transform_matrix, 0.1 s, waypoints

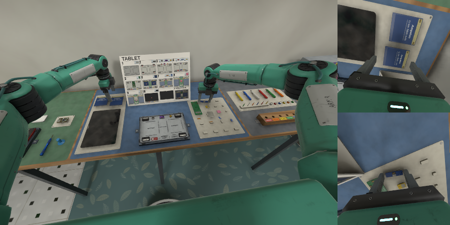R 714 -333 14, 0 0 -100, -23 -97 0, 58. L 797 258 65, -1 0 -100, 100 -1 -1, 98. Base. Camera 133 -11 573, 67 -10 -74, -14 -99 0
right matrix: 0.972 -0.234 0.001 0.714 -0.234 -0.972 0.001 -0.333 0.001 -0.001 -1.000 0.014; gripper: 0.058
left matrix: 0.009 1.000 -0.010 0.797 1.000 -0.009 0.002 0.258 0.002 -0.010 -1.000 0.065; gripper: 0.098
base: 0.000 0.000 0.000

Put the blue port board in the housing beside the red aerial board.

right matrix: 0.972 -0.234 0.001 0.714 -0.234 -0.972 0.001 -0.334 0.001 -0.001 -1.000 0.013; gripper: 0.048
left matrix: -0.005 1.000 -0.010 0.796 1.000 0.005 0.000 0.258 0.000 -0.010 -1.000 0.064
